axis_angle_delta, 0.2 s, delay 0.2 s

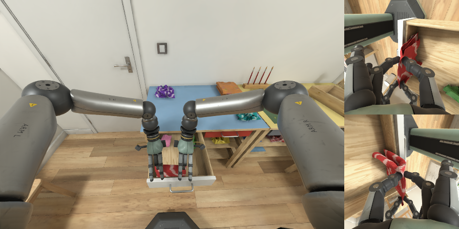R 384 -59 820, -51 14 -85, -86 -4 51, 0, tips 0 -6 144, 23 89 140, 0 11 145, -23 89 140. L 386 57 821, -50 -15 -85, 86 -5 -50, 0, tips 0 9 145, 23 -86 142, 0 -9 146, -23 -78 145. Base. Camera 138 -2 1412, 72 -2 -69, -3 -100 0

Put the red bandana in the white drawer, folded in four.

right position: 1.9 0.1 -1.5; rotation: 0.50 -0.81 -0.31 0.1; thumb: 0.0 2.8 -1.8; index: 0.0 0.1 0.0; middle: 0.0 -4.0 -2.8; ring: 0.0 0.0 -0.1
left position: 1.8 0.0 -1.6; thumb: 0.0 -3.0 -1.9; index: 0.0 0.0 0.0; middle: 0.0 4.4 -3.3; ring: 0.0 0.0 0.0
base: 0.0 0.0 0.0
